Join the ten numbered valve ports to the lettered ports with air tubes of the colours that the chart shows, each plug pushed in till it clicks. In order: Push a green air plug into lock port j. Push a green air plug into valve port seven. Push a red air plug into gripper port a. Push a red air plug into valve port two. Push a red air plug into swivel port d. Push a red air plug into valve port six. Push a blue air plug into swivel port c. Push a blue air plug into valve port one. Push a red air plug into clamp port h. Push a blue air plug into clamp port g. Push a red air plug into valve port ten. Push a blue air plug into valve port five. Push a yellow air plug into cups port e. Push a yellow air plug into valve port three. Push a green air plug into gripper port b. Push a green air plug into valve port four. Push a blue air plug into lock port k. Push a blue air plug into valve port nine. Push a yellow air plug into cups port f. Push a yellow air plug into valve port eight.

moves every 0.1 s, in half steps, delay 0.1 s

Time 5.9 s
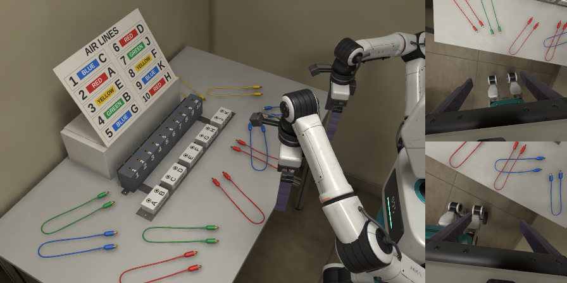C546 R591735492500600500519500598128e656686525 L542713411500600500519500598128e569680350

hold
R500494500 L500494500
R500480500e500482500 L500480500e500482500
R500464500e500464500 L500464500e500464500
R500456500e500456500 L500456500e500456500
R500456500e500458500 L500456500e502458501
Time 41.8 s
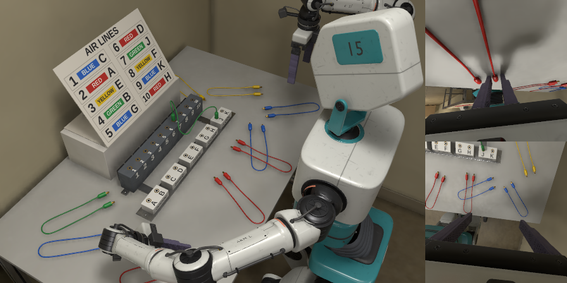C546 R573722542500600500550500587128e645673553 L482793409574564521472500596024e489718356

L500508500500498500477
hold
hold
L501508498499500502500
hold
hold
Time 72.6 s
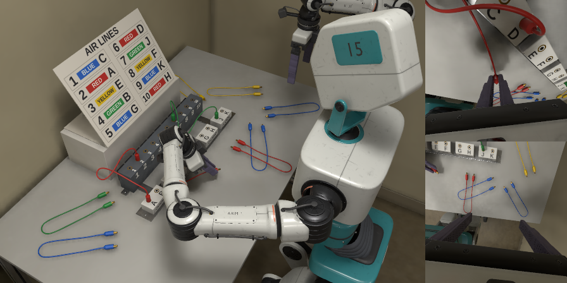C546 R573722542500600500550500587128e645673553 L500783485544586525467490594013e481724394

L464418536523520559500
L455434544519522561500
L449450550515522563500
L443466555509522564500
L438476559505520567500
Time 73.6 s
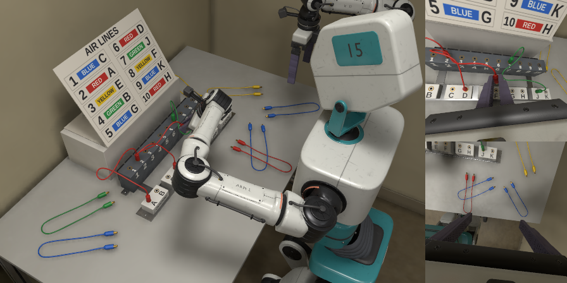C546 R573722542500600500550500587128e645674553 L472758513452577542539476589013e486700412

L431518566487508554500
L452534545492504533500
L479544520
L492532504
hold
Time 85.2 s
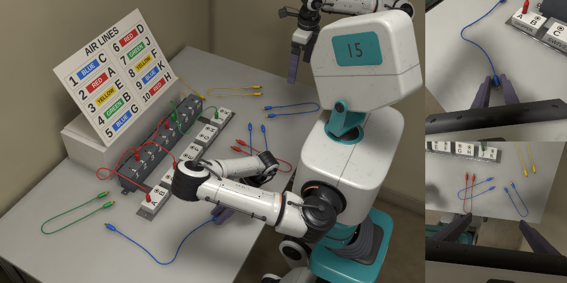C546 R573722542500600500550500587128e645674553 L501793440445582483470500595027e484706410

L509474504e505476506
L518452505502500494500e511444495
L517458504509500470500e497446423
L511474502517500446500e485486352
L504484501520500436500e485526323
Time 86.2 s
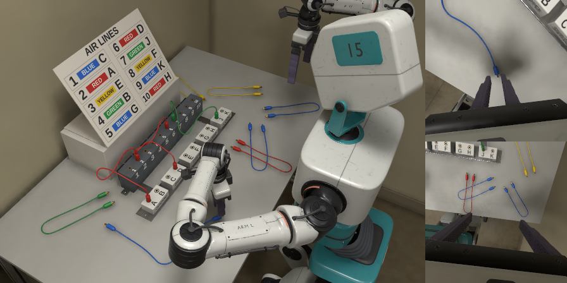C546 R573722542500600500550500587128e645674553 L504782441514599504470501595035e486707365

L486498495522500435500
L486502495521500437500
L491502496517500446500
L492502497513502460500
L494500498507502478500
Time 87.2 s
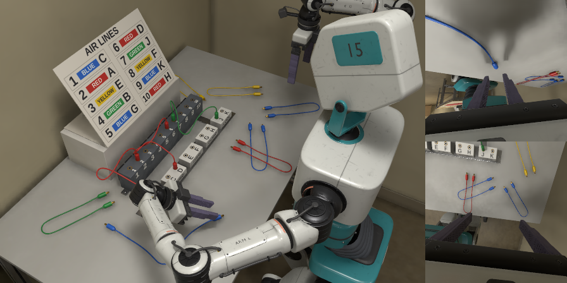C546 R573722542500600500550500587128e645674553 L500781440573564523470500595036e487723360

L515544506500482500500
L513544506500484500500
L505536506500490500500e505502489
L502526501
L500512500
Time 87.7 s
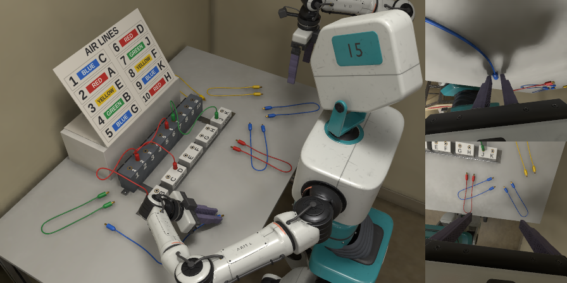C546 R573722542500600500550500587128e645674553 L503792441569564533457500590023e489726356

L500506500
L500506500499500502477
hold
hold
hold
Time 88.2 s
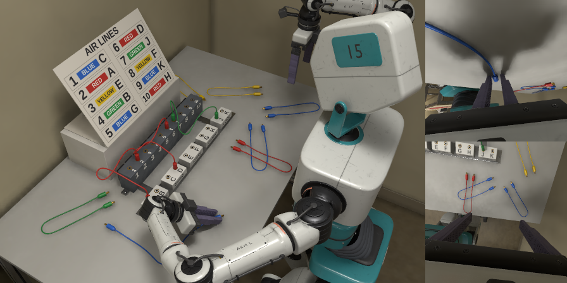C546 R573722542500600500550500587128e645674552 L503793441569564533457500590015e489726356

hold
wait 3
L498476503503500507500
L493446507506502516500
L479430520514506533500
L464432531519512550500
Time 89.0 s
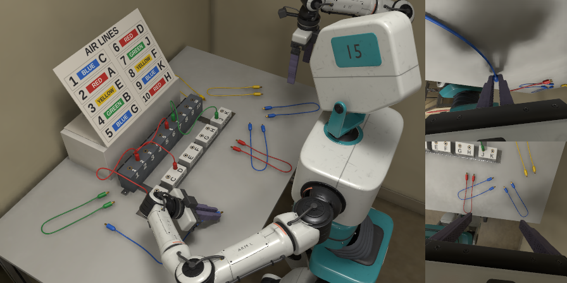C546 R573722542500600500550500587128e645674553 L502787442566567534457495590013e490723354

L453444541520516560500
L447456546518518563500
L446466548514518565500
L446472548511520566500e492464519
L447474546507522565500e488468528
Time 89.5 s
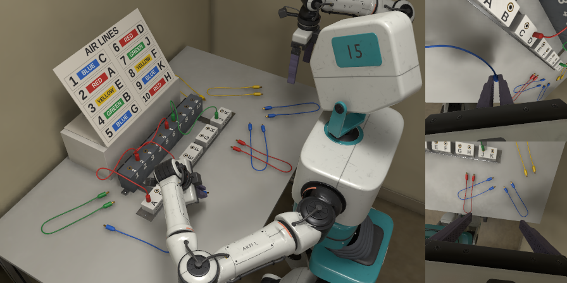C546 R573722542500600500550500587128e645674552 L490773453528587540483463591013e490715353

L447476546501522566500e485472536
L444482547497522565500e483474546
L443482548492522565500e482472555
L439488550488520564500e481472574
L437498554483520564500
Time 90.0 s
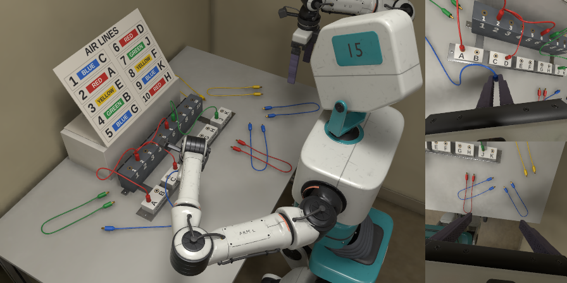C546 R573722542500600500550500587128e645674553 L475767466481590539527466590013e486706365

L440520549480518561500
L450544541481514553500
L470556526487508533500
L487554508
L497534498
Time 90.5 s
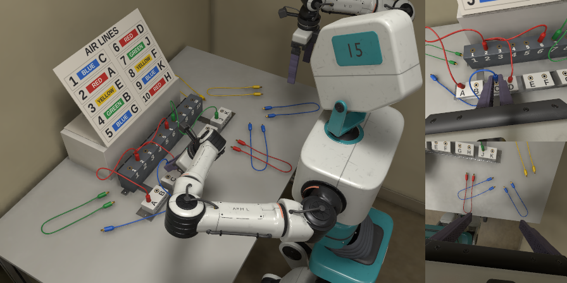C546 R573722543500600500550500587128e645674553 L462774479445577532549500587013e482706386

hold
hold
hold
hold
L499510497
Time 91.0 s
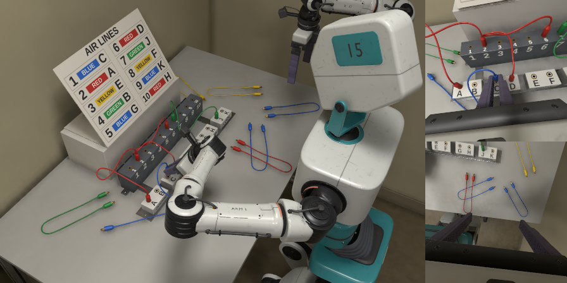C546 R573722542500600500550500587128e645674553 L461778478444577532549500587013e482708386

L499520497
L501522498
L500516500
hold
hold
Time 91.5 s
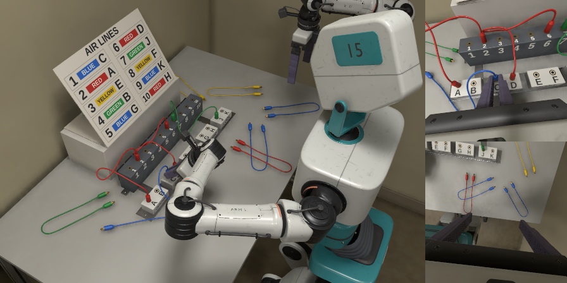C546 R573722542500600500550500587128e645674553 L461782478444576532549500587013e481710386

hold
hold
L500514500
L500524500
L500530500
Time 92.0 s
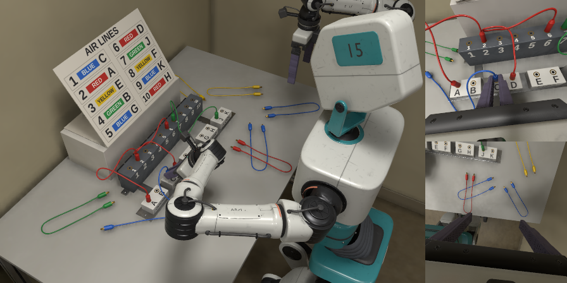C546 R573722542500600500550500587128e645674553 L461783478444576532549500587013e481711386

L500534500
L503528499
L503526499
L503512499
L503498499
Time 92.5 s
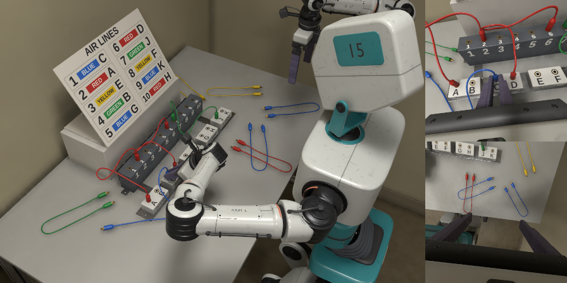C546 R573722542499600500550500587128e645674553 L461784478442575532549500587013e481712387

L503494499
hold
hold
hold
L500500500
hold
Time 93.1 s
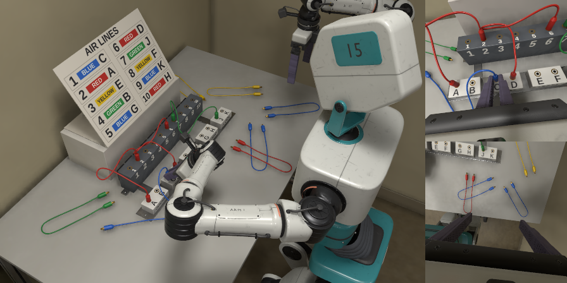C546 R573722543500600500550500587128e645674553 L461784478444577531549500587013e481711387

hold
hold
L501500498500500500515
L501500498500500500514
hold
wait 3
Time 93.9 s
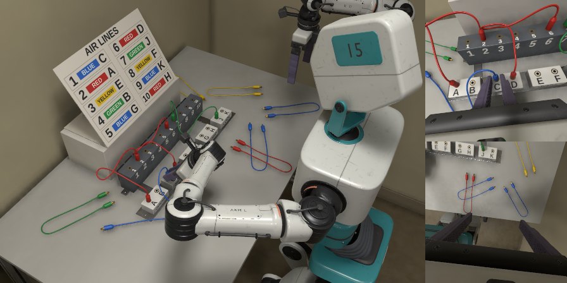C546 R573722542500600500550500587128e645674553 L461784478444577532549500587027e481711386

L500498500
L512478493
L527450482
L541428468500498500500
L547422452500494500500
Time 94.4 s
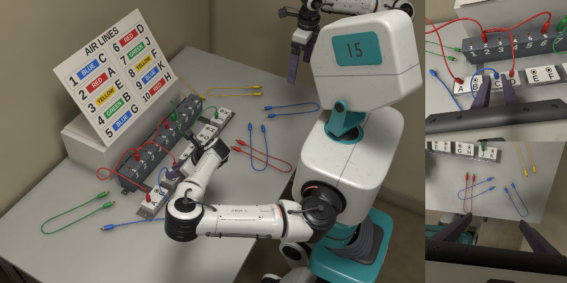C546 R573722542500600500550500587128e645674553 L465777475444577532549500587027e482709384

L540440428498488499500
L524468400497478498509
L497496387499472497500
L472516384498468499500
L454526386497466498500e525518428
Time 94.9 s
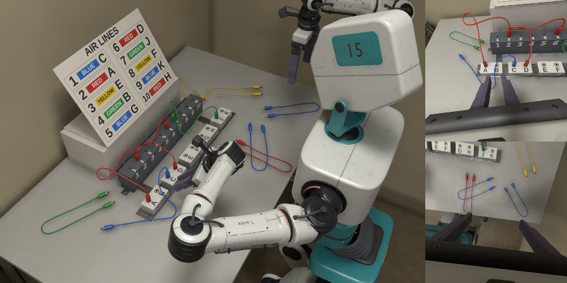C546 R573722542500600500550500587128e645674553 L470766451440577522533499594027e485703369

L445526392498464499500e528516434
L428524407499464502500
L409524428498464503500
L395526462498464503500
L387524495498466506500
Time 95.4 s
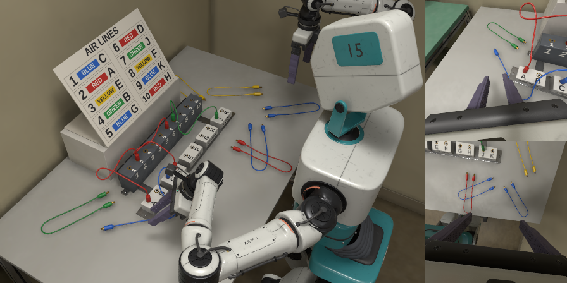C546 R573722542500600500550500587128e645674553 L450773427436577500500501600036e491709353

L386524519500470507500
L390526529500472507500
L408524529501478506500e475506575
L428522524501486506500
L458512515
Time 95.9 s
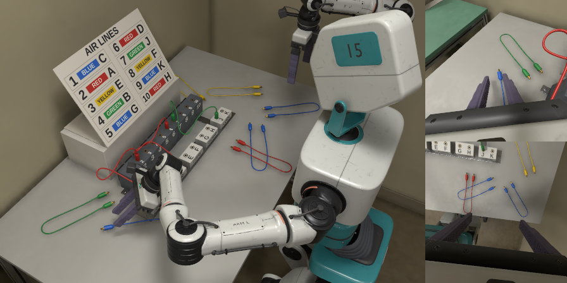C546 R573722543500600500550500587128e645674553 L422780431435574482475501597036e484711371

L484504509501498503500
hold
hold
hold
hold
L496518499500502500487
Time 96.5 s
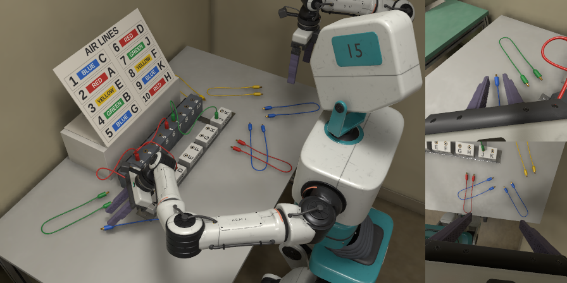C546 R573722542500600500550500587128e645674553 L418781433434573481473500596036e482712376

L489536498
L489546498
L491546499
L496538499
L498526499
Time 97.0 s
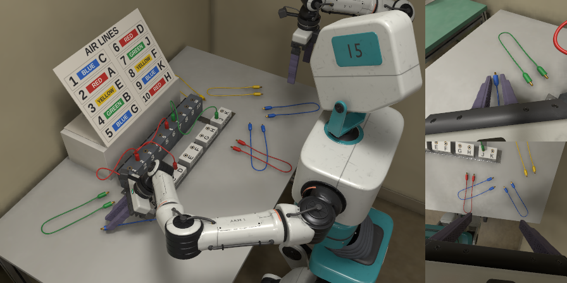C546 R573722542500600500550500587128e645674553 L416790432434573481473500596023e482716377

L499512502
hold
hold
L500506500501500498477
hold
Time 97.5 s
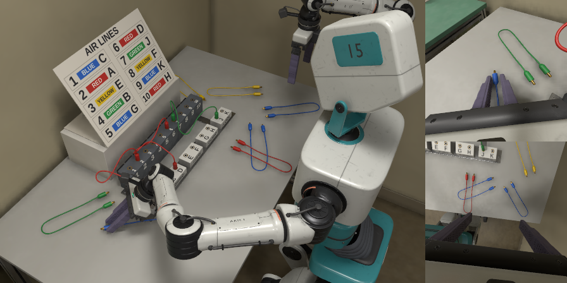C546 R573722542500600500550500587128e645674553 L416793432434573481473500596023e482718378

hold
hold
hold
hold
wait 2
L499478502507496500500
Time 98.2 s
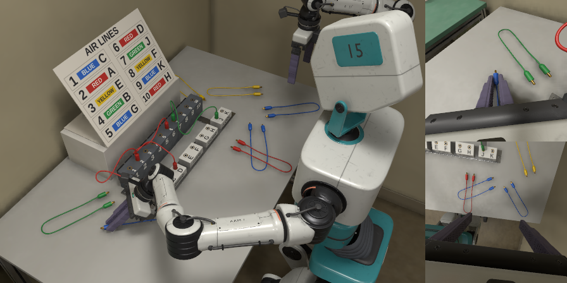C546 R573722542500600500550500587128e645674553 L416793432434573482473500596014e482718378

L499450504516492501500
L502434511531480504500
L508436520549470507500
L508442527557464505500
L507448532559462502500
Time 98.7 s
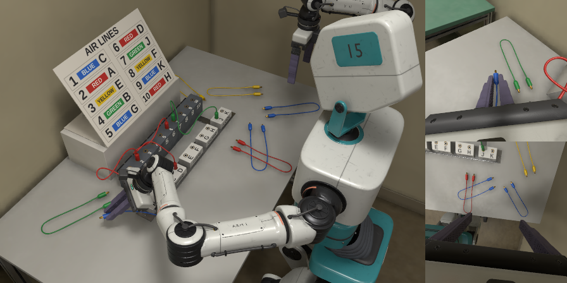C546 R573722542500600500550500587128e645674553 L417779436434575492457472586014e483714372

L508456534560462500500
L508460537560462497500
L510464538559462495500
L512466540559462492500e505498486
L512470540558462489500
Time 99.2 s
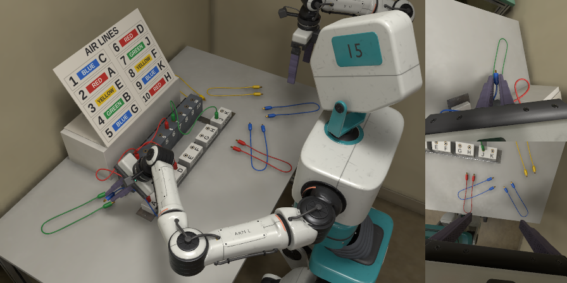C546 R573722542500600500550500587128e645674553 L420768446436576511432437538014e485715367

L511472541561462486500
L512476542559464485500
L513476545558464482500
L515480549556464478500
L516484552556464475500
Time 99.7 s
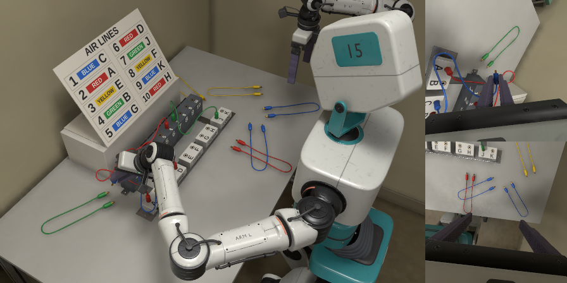C546 R573722542500600500550500587128e645674553 L423761457440574531420445476014e485717365

L516488555554464474500
L517492557555464472500
L519502561552466470500
L518514558545472473500e496518517
L512532542527484485500e498522513
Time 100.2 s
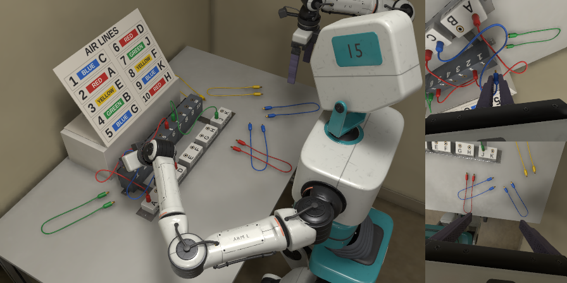C546 R573722542500600500550500587128e645674553 L428759473447570548427491433014e484722368

L507544522509494494500e500522507
L504532508
L502510501500500500500
hold
hold
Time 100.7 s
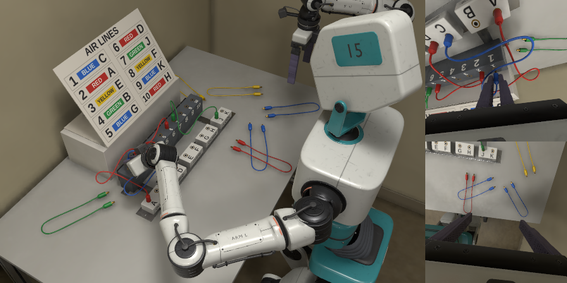C546 R573722542500600500550500587128e645674553 L430766477448568551430500429014e484726371

hold
hold
L500502500
L497508501
L497514501
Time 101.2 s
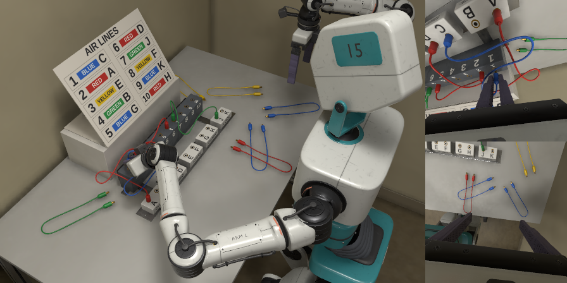C546 R573722542500600500550500587128e645674553 L430766477448568551430500429014e484726370

L498516499
L500516500
hold
hold
L498510499
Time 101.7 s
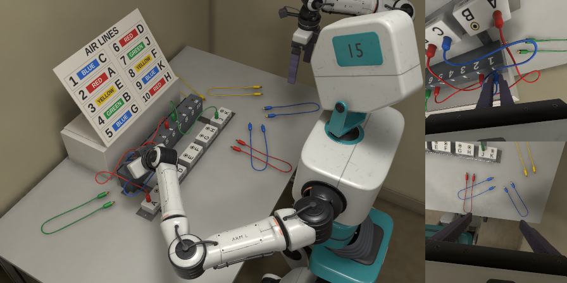C546 R573722542500600500550500587128e645674553 L429769477448568551430500429014e484727370

hold
L498508499
L498516499
L498526499
L498534499
L498538499
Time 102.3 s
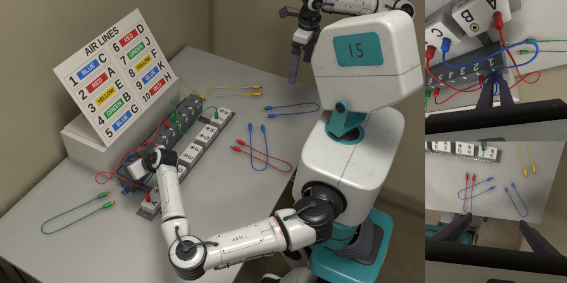C546 R573722542499600500550500587128e645674553 L429769477447567552430500429014e484728370

L498534499
L498530499
L498516499
L498500499
L500498500
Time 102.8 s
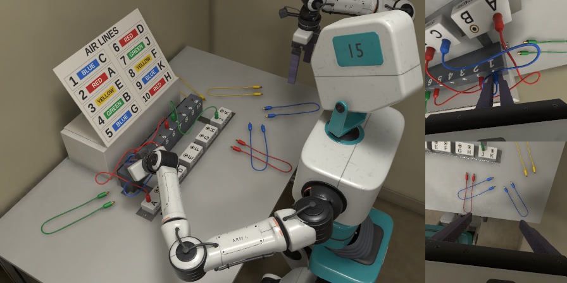C546 R573722542500600500550500587128e645674553 L429770477447567552430500429014e484729370

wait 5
L501496498
hold
hold
L501494498500500500514
hold
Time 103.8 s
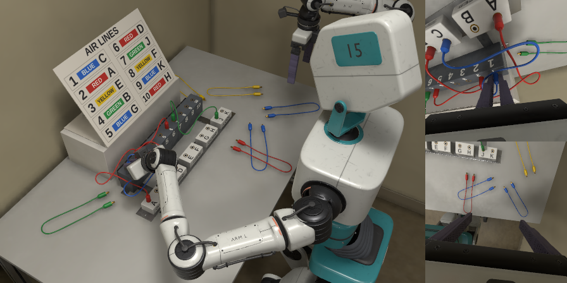C546 R573722543500600500550500587128e645674553 L429770477448568551430500429014e484728370

hold
hold
L501500498
L512482489
L530460477
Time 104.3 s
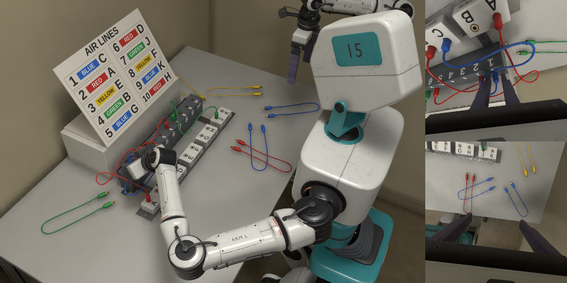C546 R573722542500600500550500587128e645674553 L430769477448568551430500429028e484728370

L557452466498500499500
L580460460
L598478463499500497500e515482460
L610500471498500496509e513486467
L613514476
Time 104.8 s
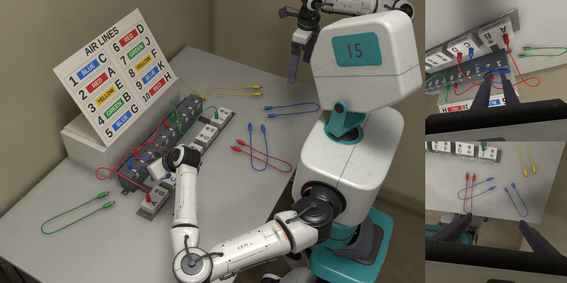C546 R573722542500600500550500587128e645674553 L449759467448569551430500428028e487724360

L614520481498500496500
L614524500496496495500
L608524523496494495500
L597526549498492496500
L586524569497490498500
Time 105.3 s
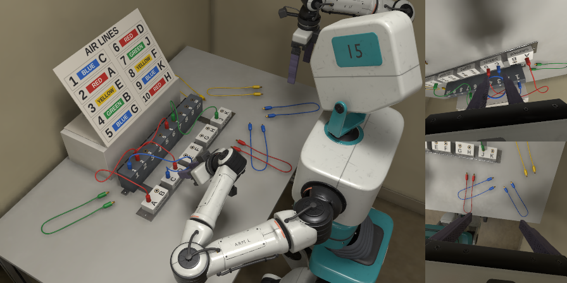C546 R573722542500600500550500587128e645674553 L479765468448571548433500426036e486725364

L580524581497488498500e481512666
L577522586498488496500e499494664
L574522587499488497500e513464654
L574524587498488499500e528438650
L572522586498488499500e544438641
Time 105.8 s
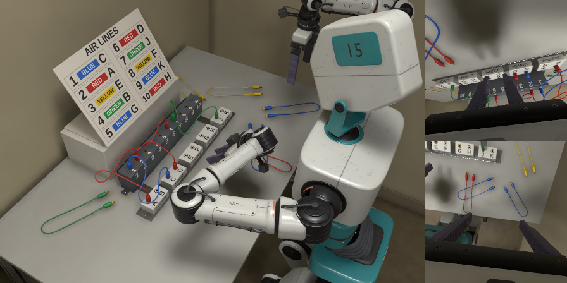C546 R573722542500600500550500587128e645674553 L501771490445573540442500419036e483725407

L573524584499490497500e561468627
L573528581499492497500e565480610
L566530577499492497500e570494596
L555528564501494498500
L544526549501496498500
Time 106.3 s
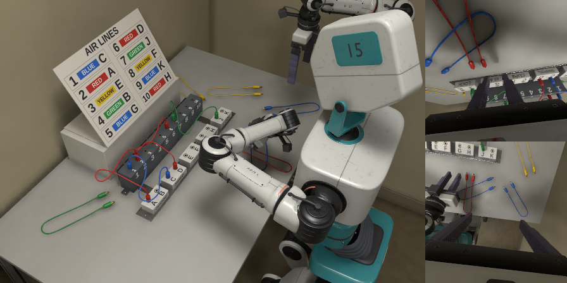C546 R573722542500600500550500587128e645674553 L520778512441574533451499413036e500716441

L522514527
L509504508
hold
hold
hold
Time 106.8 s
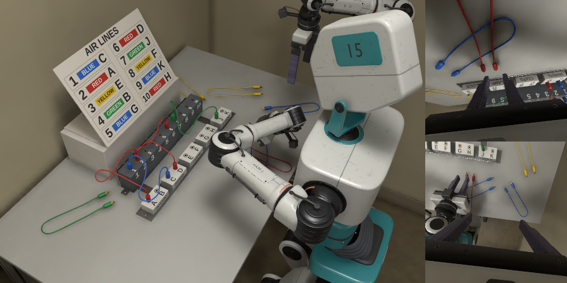C546 R573722542500600500550500587128e645674553 L524781517441574532452500412036e507718448

hold
L500502500
hold
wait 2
L493518503500500500487
L488538507
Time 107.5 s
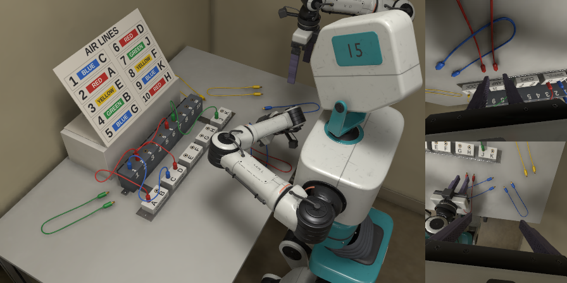C546 R573722542500600500550500587128e645674553 L524781517441574533451500413036e506719447

L487546505
L491544503500498500500
L495536504
L501526503
L500514500
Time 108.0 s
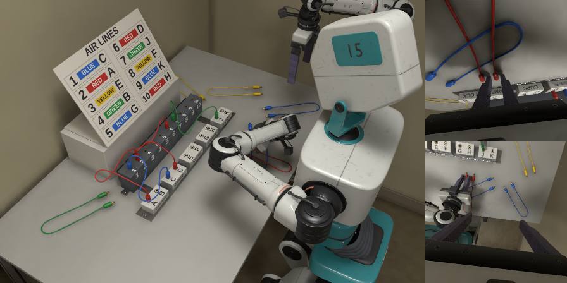C546 R573722542500600500550500587128e645674553 L521792518441574532452500412023e507724448

hold
hold
L500506500499500497477
hold
hold
hold
